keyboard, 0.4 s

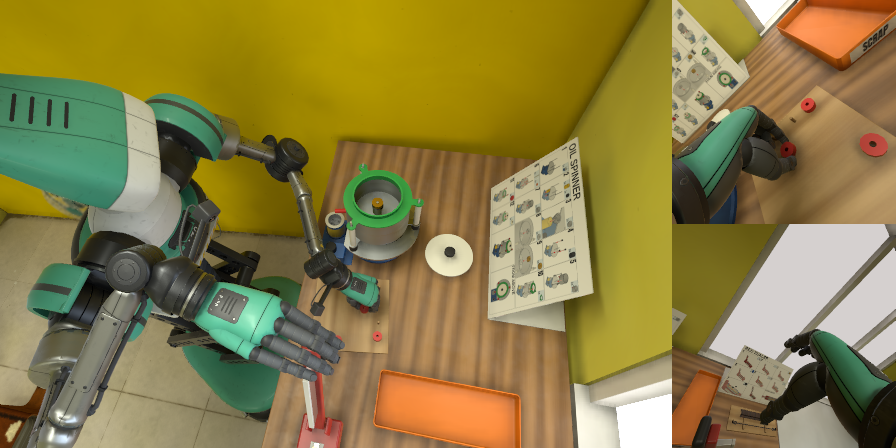R -92 558 148, 46 87 -19, 80 -50 -33, 96, tips 15 -12 123, 21 106 124, 4 106 125, -13 107 122, -28 104 102. L -14 1105 372, 0 100 -1, -96 0 27, 10, tips 15 -29 125, 15 -64 126, 6 -43 74, -10 -40 66, -21 -39 60. Base. Camera 1129, -7 86 50, 100 8 0

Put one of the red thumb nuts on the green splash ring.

L> r9 x10 thumb 1 -10 -3 index 1 9 -3 middle 0 0 -4 ring 0 0 -4 little 1 0 -2
